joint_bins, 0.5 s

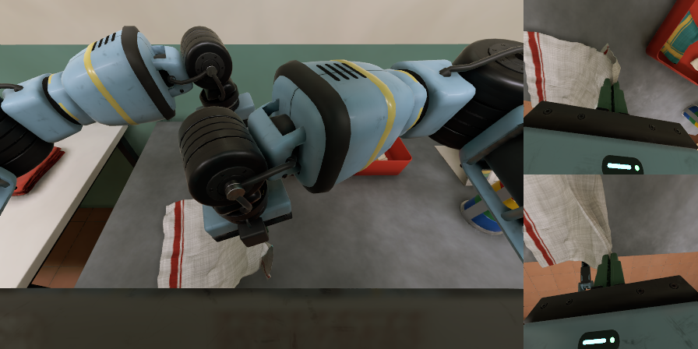R joints 118 6 -89 118 -82 98 98, 300 3 217, 4 -17 -98, 25 -95 17, 3. L joints 109 24 -81 95 -91 89 -95, 507 54 219, 5 -16 -99, 25 -96 16, 2. Torso joints 452. Base. Head 0 52. Camera 162 0 560, 62 0 -79, 0 -100 0

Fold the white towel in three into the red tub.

155 140 121 132 138 131 73 13 134 143 134 141 129 119 168 0 129 128 128 128 128 128
